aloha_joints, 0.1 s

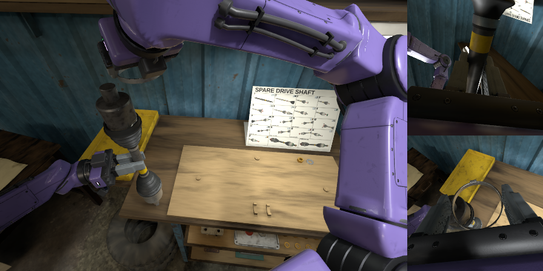R joints 130 34 99 108 -62 -109 -77, 482 -52 569, 79 11 -61, 13 -99 0, 80. L joints 83 47 80 94 23 -61 -93, 492 9 290, -16 -99 1, 99 -16 0, 25. Torso joints 834. Base. Head -23 45. Camera 125 -32 713, 65 -28 -71, -40 -92 0
[1.445, 0.813, 1.395, 1.638, 0.404, -1.067, -1.630, 0.26, 2.274, 0.595, 1.734, 1.889, -1.081, -1.903, -1.338, 0.86, 0.834, 0.000, 0.000, 0.000, -0.409, 0.785]

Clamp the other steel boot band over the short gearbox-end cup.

[1.441, 0.811, 1.396, 1.636, 0.407, -1.068, -1.634, 0.15, 2.277, 0.450, 1.745, 1.799, -1.135, -1.867, -1.336, 0.75, 0.835, 0.000, 0.000, 0.000, -0.407, 0.785]
